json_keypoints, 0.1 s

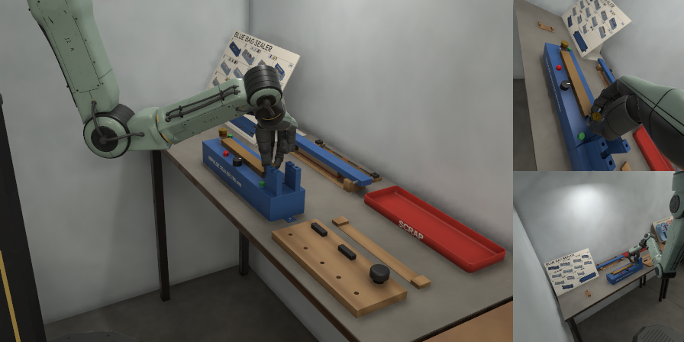R 494 -178 107, 0 1 -100, 82 57 1, 15, tips 19 39 148, 32 74 150, 8 73 149, -14 49 78. Base. Camera -225 -1154 671, 51 74 -43, 83 -56 2
{"arm": {"points": [493.8, -178.9, 226.9, 479.9, -188.2, 106.8, 508.4, -168.2, 107.0], "thumb": [19.1, 39.2, 148.4], "index": [31.6, 73.6, 150.2], "middle": [8.2, 72.8, 149.3], "ring": [-13.6, 48.7, 78.2]}, "base": [0.0, 0.0, 0.000]}

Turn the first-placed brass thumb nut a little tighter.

{"arm": {"points": [493.7, -179.2, 227.3, 485.9, -184.2, 107.2, 502.4, -172.7, 107.3], "thumb": [22.1, 61.6, 140.9], "index": [29.1, 60.1, 146.2], "middle": [7.1, 62.4, 145.0], "ring": [-13.6, 48.7, 74.8]}}
